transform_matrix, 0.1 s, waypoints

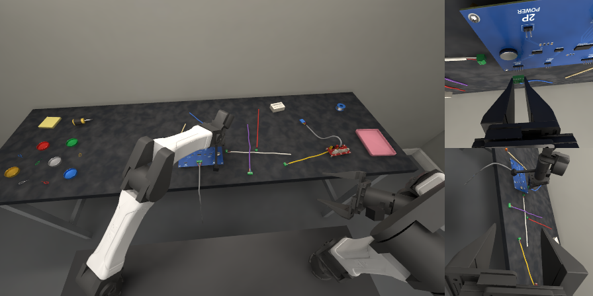R 235 -316 1015, 62 62 -48, 73 -23 65, 75. L 569 -23 840, 72 1 -69, 0 100 1, 17. Head -5 52. Camera 29 -6 1499, 61 -5 -79, -9 -100 0
right matrix: -0.295 0.726 0.621 0.235 0.750 -0.227 0.621 -0.316 0.592 0.649 -0.478 1.015; gripper: 0.075
left matrix: -0.694 0.001 0.720 0.569 0.010 1.000 0.007 -0.023 -0.720 0.012 -0.694 0.840; gripper: 0.017
head: -0.086 0.912

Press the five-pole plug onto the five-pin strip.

right matrix: -0.295 0.726 0.621 0.235 0.750 -0.227 0.622 -0.316 0.592 0.649 -0.478 1.015
left matrix: -0.696 0.001 0.718 0.568 0.011 1.000 0.009 -0.022 -0.718 0.014 -0.696 0.840; gripper: 0.007
head: -0.100 0.912
